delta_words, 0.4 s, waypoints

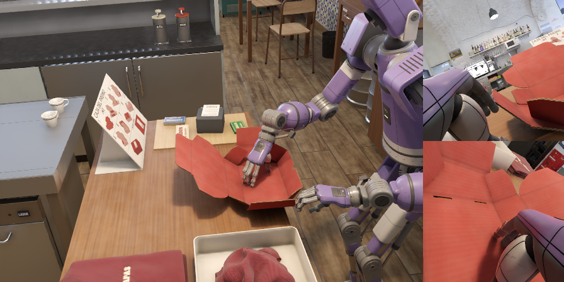R 130 928 1265, -2 100 -1, -64 -2 -77, 96, tips 17 -8 124, 21 106 124, 2 101 126, -13 107 121. L 250 868 1015, -63 75 20, 77 63 7, 40, tips 16 -18 125, 20 -72 125, 4 -75 125, -12 -76 122. Base. Camera 1764, -3 52 86, 100 6 0

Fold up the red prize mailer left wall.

R right 3 down 11 away 3 tipaway 2 tipright 2 close 3t498501499i500501500m503495502r500500500 L left 21 up 31 away 43 tipaway 7 cw 4 tipright 16 open 3t500500500i500493501m500500500r500500500 B500500500
